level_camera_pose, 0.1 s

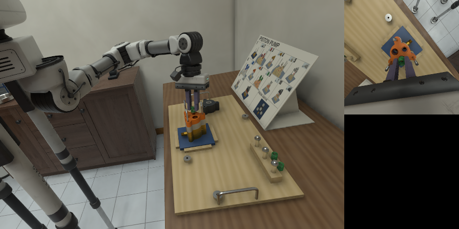R 17 358 621, -8 98 -15, -89 0 46, 17. Base. Camera 504, -9 52 85, 99 17 0
R504590405492598485411500546017 B500500500

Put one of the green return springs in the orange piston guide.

R505591405492598485411500546011
